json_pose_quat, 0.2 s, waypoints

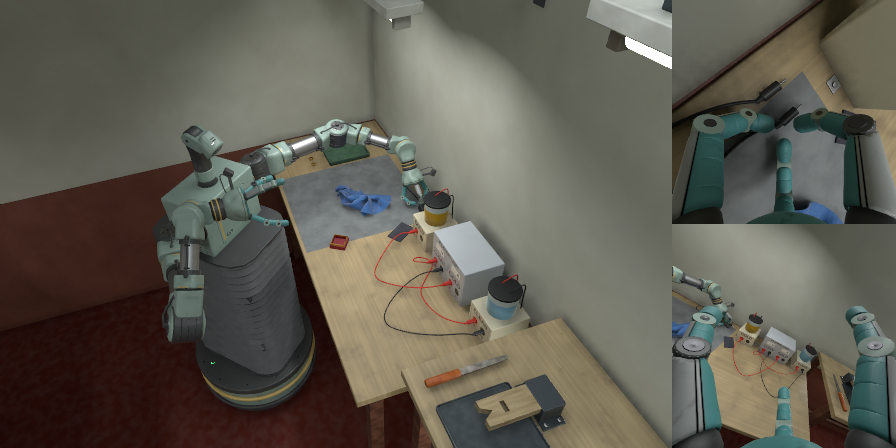R 395 -85 484, 61 79 -7, 79 -61 -1, 142, tips 0 -82 147, 71 41 147, -71 41 147. L 574 553 25, 44 -32 -84, 52 -68 52, 25, tips 0 20 133, 17 -10 133, -18 -10 133. Base. Camera 1094 -868 1285, -41 62 -67, 87 49 -8
{"right": {"position": [0.395, -0.085, 0.484], "rotation": [0.304, -0.659, -0.319, -0.610], "gripper": 0.142, "thumb": [0.000, -0.082, 0.147], "index": [0.071, 0.041, 0.147], "middle": [-0.071, 0.041, 0.147]}, "left": {"position": [0.574, 0.553, 0.025], "rotation": [0.233, 0.902, 0.328, 0.156], "gripper": 0.025, "thumb": [0.000, 0.020, 0.133], "index": [0.017, -0.010, 0.133], "middle": [-0.018, -0.010, 0.133]}, "base": [0.000, 0.000, 0.000]}

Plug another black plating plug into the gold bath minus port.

{"left": {"position": [0.581, 0.548, 0.010], "rotation": [0.236, 0.902, 0.329, 0.150], "gripper": 0.019, "thumb": [0.000, 0.015, 0.133], "index": [0.013, -0.007, 0.133], "middle": [-0.014, -0.008, 0.133]}}
